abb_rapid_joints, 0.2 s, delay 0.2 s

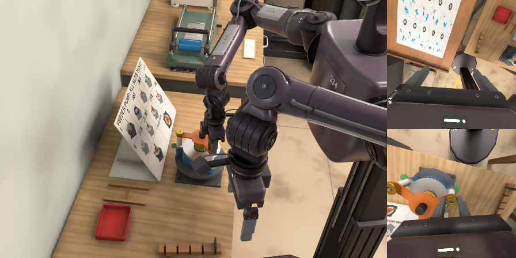R joints 69 63 -99 117 -69 -21 138, 350 -247 185, 0 0 -100, -5 100 0, 29. L joints 161 49 -142 113 -84 40 135, 415 298 541, 0 0 -100, 0 -100 0, 110. Torso joints 925. Base. Camera 611 836 1245, -13 -74 -66, -99 14 4
T_ROB_R: MoveAbsJ [68.7,62.7,-98.6,117.0,-68.9,-21.2,138.3], vmax, fine, tool0;
T_ROB_R: g_MoveTo 29.0;
T_ROB_L: MoveAbsJ [161.0,48.6,-142.2,112.5,-84.2,40.2,135.3], vmax, fine, tool0;
T_ROB_L: g_MoveTo 110.0;
Set_torso [925.4];
Set_base [0.0,0.0,0.0];

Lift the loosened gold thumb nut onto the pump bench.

T_ROB_R: MoveAbsJ [68.8,62.8,-98.6,116.9,-68.9,-20.9,136.1], vmax, fine, tool0;
T_ROB_R: g_MoveTo 0.0;
